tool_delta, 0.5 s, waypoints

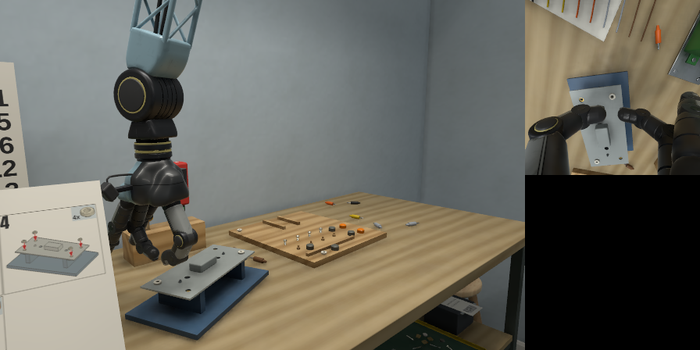R -181 250 623, 0 100 0, -81 0 59, 17, tips 0 -22 158, 30 115 165, 0 18 160, -30 115 164. Camera 349, 0 17 99, 100 2 0

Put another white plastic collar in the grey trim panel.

R380492447500499520499t500502500i500507494m500501500r500509493
